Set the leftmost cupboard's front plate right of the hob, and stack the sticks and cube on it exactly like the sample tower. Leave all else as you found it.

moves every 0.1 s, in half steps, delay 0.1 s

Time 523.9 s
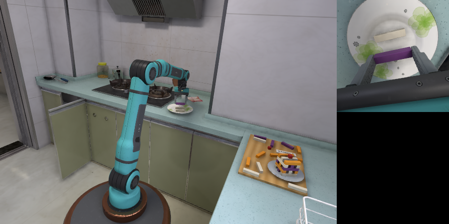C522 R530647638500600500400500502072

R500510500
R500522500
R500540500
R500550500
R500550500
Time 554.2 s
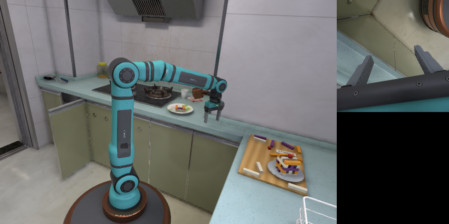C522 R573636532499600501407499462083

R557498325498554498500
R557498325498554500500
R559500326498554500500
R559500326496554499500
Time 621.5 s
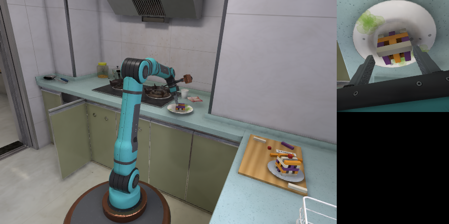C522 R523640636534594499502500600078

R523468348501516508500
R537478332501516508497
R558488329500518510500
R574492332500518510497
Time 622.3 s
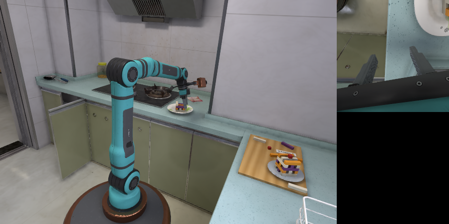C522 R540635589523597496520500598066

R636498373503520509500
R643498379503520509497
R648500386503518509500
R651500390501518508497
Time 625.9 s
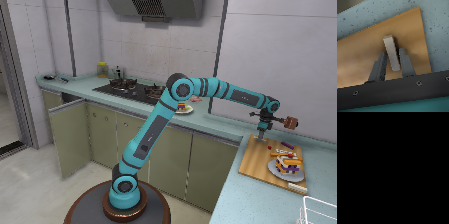C522 R645657524500600500559500581024

R498496500500500500497
hold
R498496500500500500497
hold
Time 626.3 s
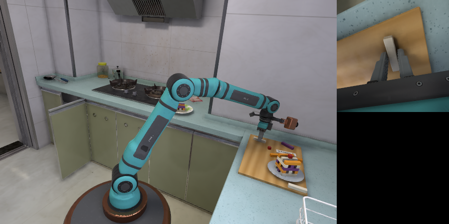C522 R645657524500600500559500581018

R496498499500500500497
hold
hold
hold
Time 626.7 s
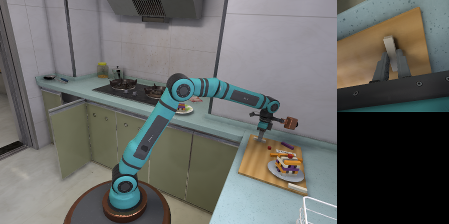C522 R645657524500600500559500580016

R498488498
R498474498
R498458498
R498448500
R498454500
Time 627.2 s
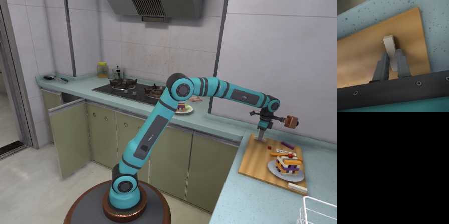C522 R645653524500600500559500581016

R498470500
hold
hold
hold
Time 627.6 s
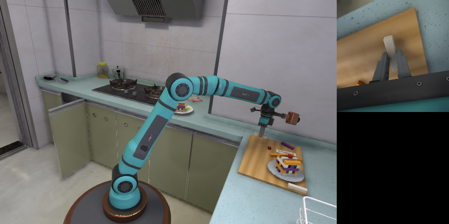C522 R645649524500600500559500581016

hold
hold
R496496499
hold
R496494499
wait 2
R481486507500502500500
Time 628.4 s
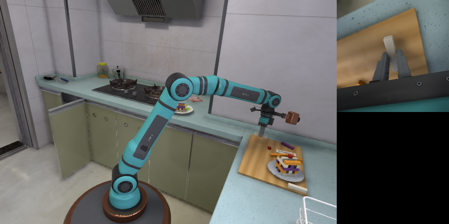C522 R645649524500600500559500581016

R461474515500506500500
R425452534500512500500
R392436548500520498500
R367428562500524498500
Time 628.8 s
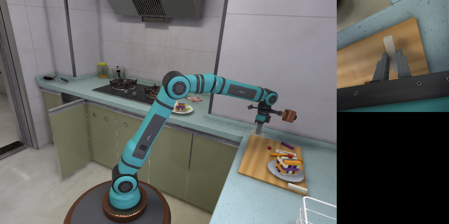C522 R636644528500600500563500577016

R352430570500528500500
R347442577500528500500
R345458585500528502500
R344472591500528500500
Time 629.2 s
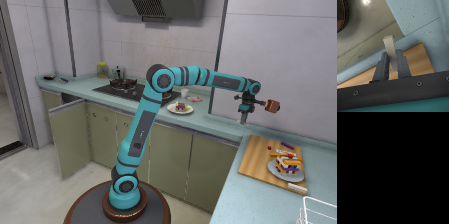C522 R613634540501600500575500567016

R345484597502530500500
R346492601502530500500
R350496606502530502500
R354496613500530502500
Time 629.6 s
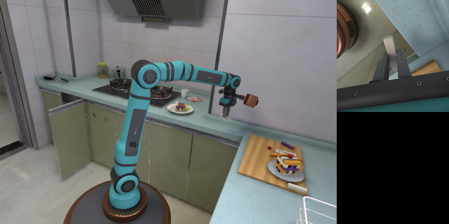C522 R589632556501600500584499554016

R359498620500530502500
R365498625500530502500
R370498630502530500500
R379498637502530500500
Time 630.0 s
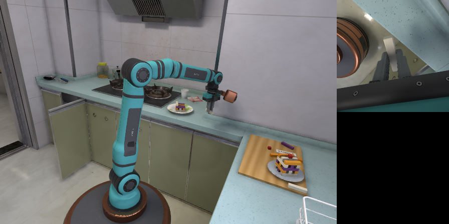C522 R568632575501600499592500539016

R386498642502530500500
R395498650502530502500
R402500655502530502500
R411502663502530502500
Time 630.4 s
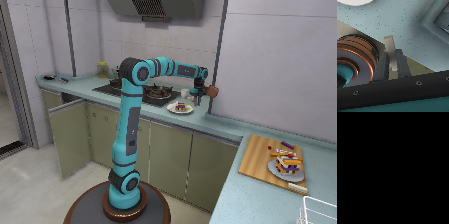C522 R551632598501600500597499523016

R420504667502530502500
R433508663502528502500
R445508651502526500500
R460510627502522500500
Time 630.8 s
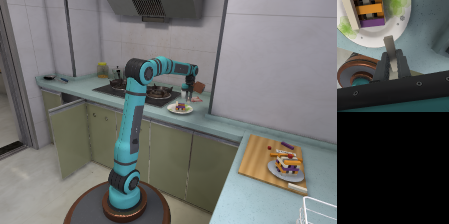C522 R540634624500600500600500507016

R470508600502516500500
R482506570502512502500
R490502543
hold
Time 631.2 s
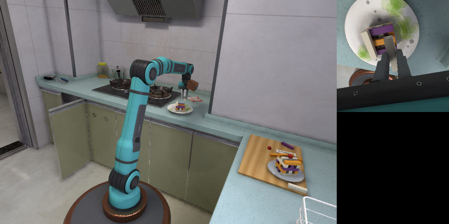C522 R537635637500600500600500499016

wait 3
R500498500
hold
R500498500
R500498500
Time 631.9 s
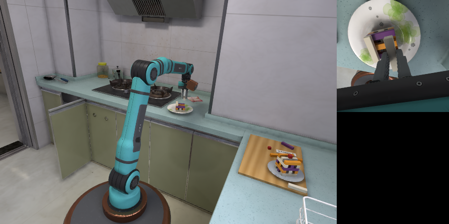C522 R537635638500600500600500499016

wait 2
R500508498
R502522498
R502540498
R502552500
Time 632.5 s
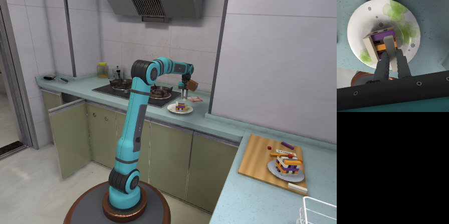C522 R537637638500600500600500498016

R500552500
R500544500
R498532498
R498520498
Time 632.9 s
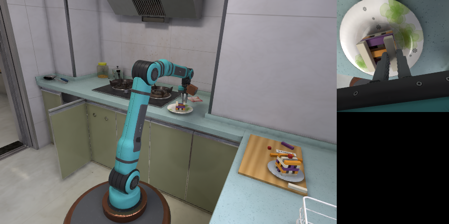C522 R537645639500600500600500499016

hold
hold
hold
R498500500500500500511
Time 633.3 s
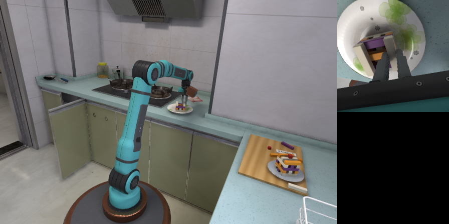C522 R537647639500600500600500499016

hold
hold
R500496498
R500494498
R500486498
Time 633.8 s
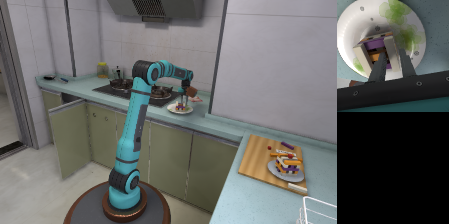C522 R537648639500600500600500499027

R499474496
R500454488
R505440470500500498540
R515440436500500498540
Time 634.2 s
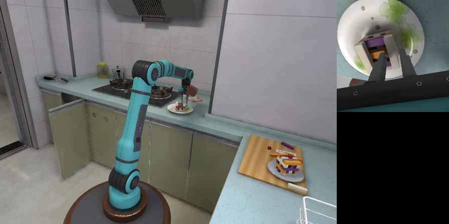C522 R537644638500600500600500498027

R526450397500500500540
R539466361500500500527
R552478341
R564486332
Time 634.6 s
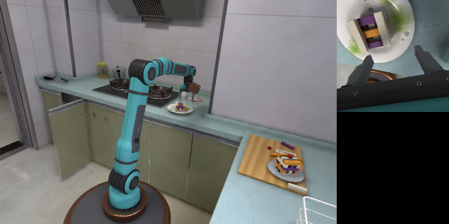C522 R542636622500600501600500499084

R576490333
R585494338498502500500
R594496344498506500500
R601498351498512500500
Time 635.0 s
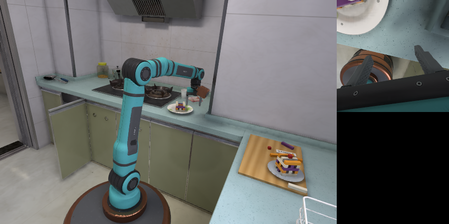C522 R553635596499600501600501498084

R610498357498518498500
R617496362498526498500
R625498367498532498500
R632498373498536498500
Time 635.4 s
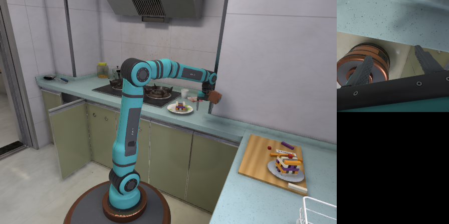C522 R570635574499600501599501488084

R637498380498538498500
R642498385498538500500
R645498391498538500500
R648498396498538500500
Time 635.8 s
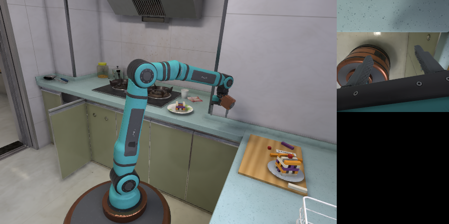C522 R592635555500600501595501469084

R651498403498538498500
R654498407498538498500
R656498411498538498500
R657500416498538500500
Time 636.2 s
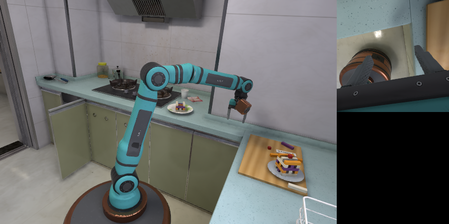C522 R615635539500600500587500450084

R658500418498538500500
R662504423500538498500
R663508427500538498500
R662518431500538498500
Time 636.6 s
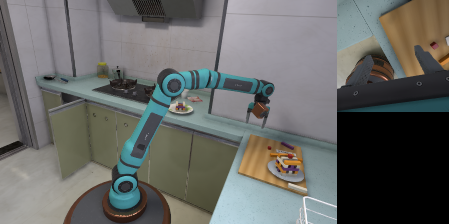C522 R641635526499600500574500433084

R660526434500536498500
R650534441498534498500
R635536450500530498500
R610534460500526500500
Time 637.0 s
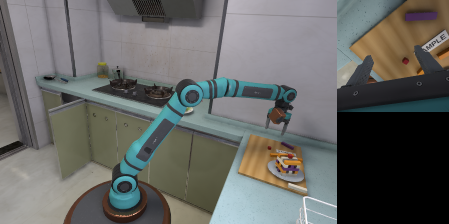C522 R666640516500600500560500420084

R584528470500520500500
R556520479
R535510486500508498500
hold
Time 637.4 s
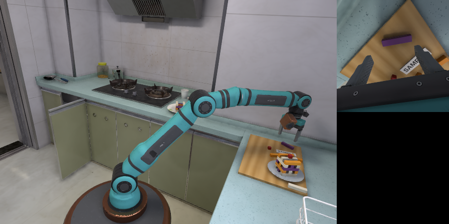C522 R680644511499600500551500414084

hold
R500498500
hold
hold
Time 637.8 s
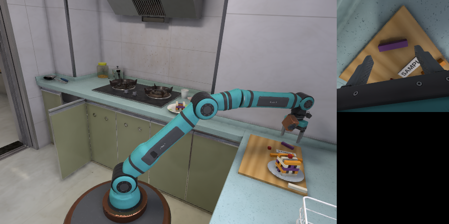C522 R681645511500600500550500413084

hold
hold
R494494499
hold
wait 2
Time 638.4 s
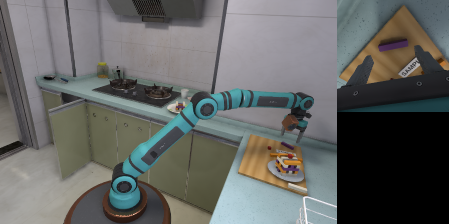C522 R681645511500600500550500413084

hold
R498512500
R500530500500502500500
R500550500
R500560500
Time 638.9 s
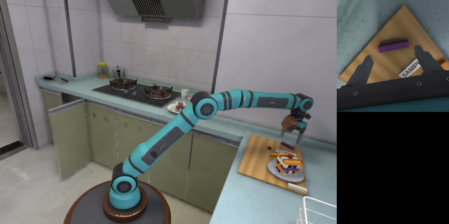C522 R681648511500600500549500413084

R498554500500502500500
R498540500
R498522498
R498508498
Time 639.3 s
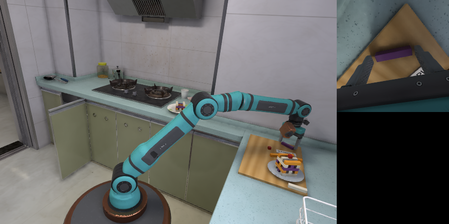C522 R681657511500600500548500413084

hold
R496496499500500500497
R496496499500500500496
R498496500500500500497
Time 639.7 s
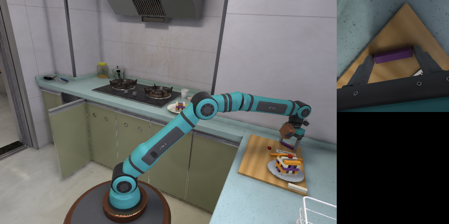C522 R681657511500600500548500413080

R498496500
R498496500500500500497
hold
R498496500500500498497
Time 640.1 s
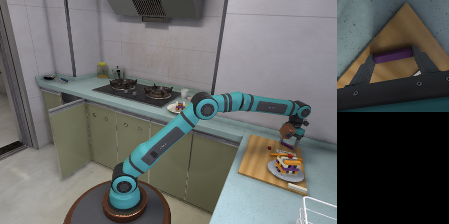C522 R681657511500600500548500413075

hold
R498496500500500498497
hold
R496494499
R496480499
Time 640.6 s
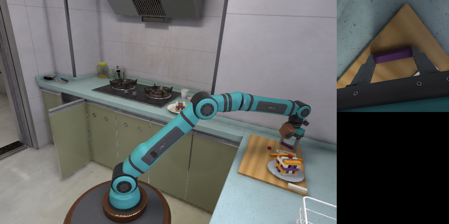C522 R681657511500600500548500413072

R496466499
R498452498
R498450498
R498462498
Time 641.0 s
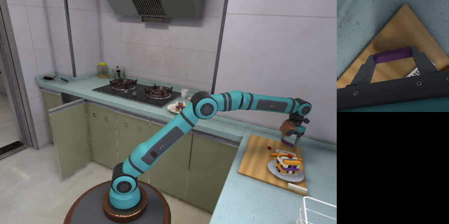C522 R681652511500600500548500413072

hold
R498488500
hold
hold
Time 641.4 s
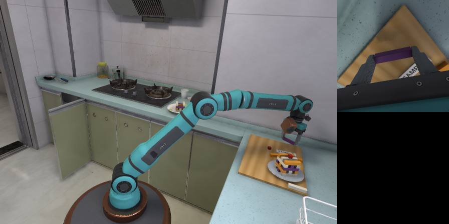C522 R681649511500600500548500413072

hold
R481488505500494500500
R459476511500486500500
R423454525500474500500
R390436536500462500500
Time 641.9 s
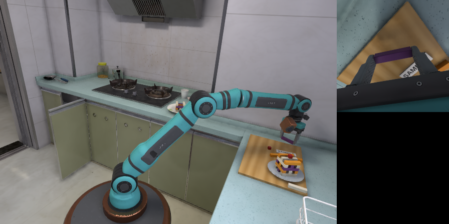C522 R677647512500600500554500416072

R362428545500452500500
R347430550500446500500
R338442555500444500500
R334456558500442500500
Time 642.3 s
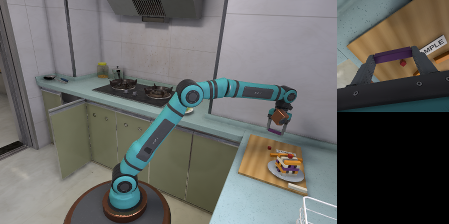C522 R655636520500600500574500433072

R331470560500440500500
R331480562500440500500
R331486564500438500500
R330492566500440500500
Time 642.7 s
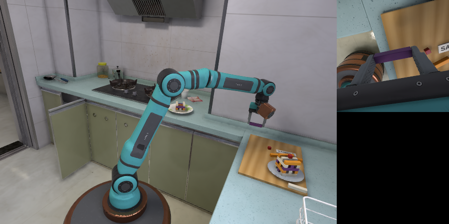C522 R629633530501600500592499461072

R329494570500438502500
R329496572500438502500
R331496574500438502500
R332496576500438500500
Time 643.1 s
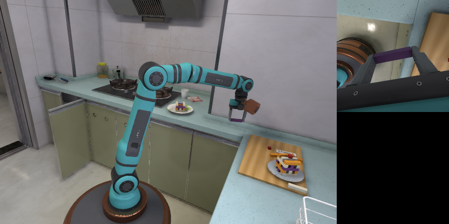C522 R602633542500600500600500494072

R336496579500440500500
R337496583502440500500
R341498588502440500500
R342496592502438500500
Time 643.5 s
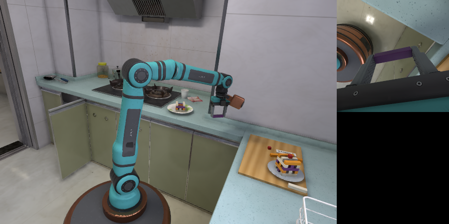C522 R577633555501600500596500528072

R345496597500438500500
R346496603500438502500
R351498610500438502500
R356498617502438502500
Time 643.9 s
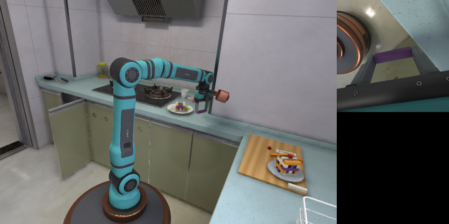C522 R553632571501600499581500558072

R366496627502438502500
R375496636502438502500
R391496649502438500500
R407500658502438500500
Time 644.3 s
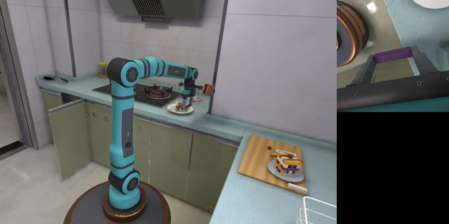C522 R535632589500600499560500580072

R434502667502438500500
R458504671502440502500
R487506666502444502500
R510508654502448502500
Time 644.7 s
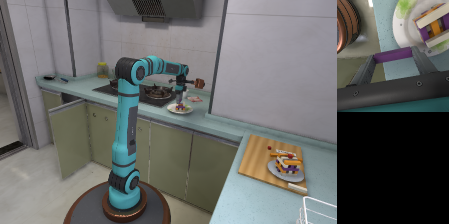C522 R524633618500600499526501597072

R524508628502456500500
R529506601502466500500
R525504567502478500500
R517500542502486500500
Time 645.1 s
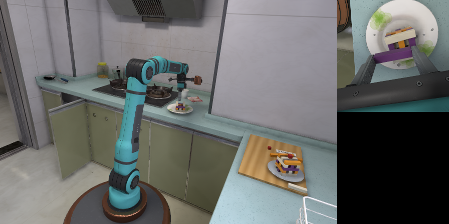C522 R528635636500600499505501600072

R511500520
hold
hold
hold
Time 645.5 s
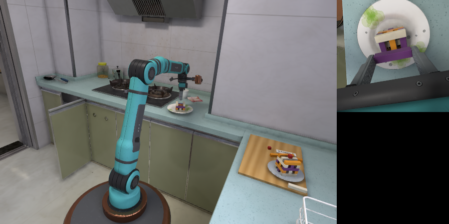C522 R529635639500600500501500600072

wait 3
R500498498
hold
hold
R500510498
R502522498
R502540498
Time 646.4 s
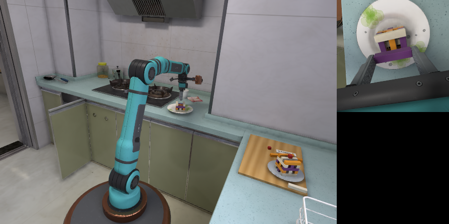C522 R530636639500600500502500600072

R502552498
R500552498
R500546498
R500532498
